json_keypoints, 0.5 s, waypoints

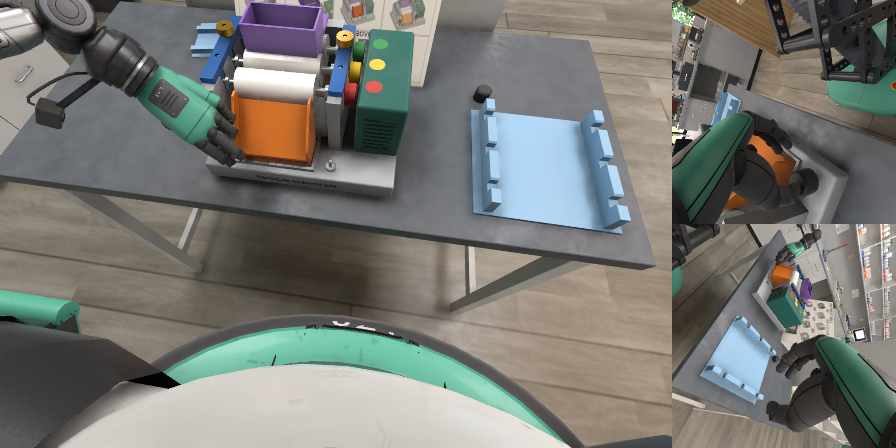R 328 -483 1124, 45 -4 -89, 16 99 4, 38, tips 15 21 124, 24 73 125, 6 73 125, -10 40 66, -21 39 60. L 392 255 904, 31 -12 -94, 49 87 5, 43, tips 11 -15 124, 24 -73 126, 6 -74 126, -10 -40 66, -21 -39 59. Base. Head 9 60. Camera 101 9 1300, 41 8 -91, 15 -99 -2
{"right": {"points": [274.2, -478.2, 1230.6, 323.5, -511.5, 1122.5, 332.9, -454.8, 1124.6], "thumb": [15.4, 20.6, 124.3], "index": [23.6, 73.2, 125.2], "middle": [6.0, 73.2, 125.0], "ring": [-10.2, 39.9, 66.3], "little": [-21.4, 38.9, 59.6]}, "left": {"points": [355.2, 269.4, 1017.2, 407.8, 282.4, 905.6, 376.8, 227.4, 902.5], "thumb": [11.2, -15.4, 124.0], "index": [23.8, -72.9, 125.8], "middle": [6.2, -74.5, 125.7], "ring": [-9.7, -40.5, 66.1], "little": [-21.2, -39.2, 59.2]}, "base": [0.0, 0.0, 0.000], "head": [0.152, 1.047]}

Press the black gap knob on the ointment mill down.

{"right": {"points": [278.3, -477.4, 1230.5, 327.3, -510.9, 1122.3, 336.6, -454.1, 1124.3], "thumb": [15.4, 20.2, 124.3], "index": [23.4, 73.7, 125.5], "middle": [6.0, 72.8, 125.4], "ring": [-10.2, 39.9, 66.5], "little": [-21.2, 39.0, 59.8]}, "left": {"points": [360.8, 271.9, 1032.3, 406.3, 275.4, 918.6, 381.4, 232.4, 918.1], "thumb": [20.9, -28.2, 124.2], "index": [23.7, -72.1, 125.8], "middle": [6.2, -73.9, 125.6], "ring": [-9.7, -40.4, 65.7], "little": [-20.7, -38.5, 58.5]}, "base": [0.3, 0.0, -0.001]}
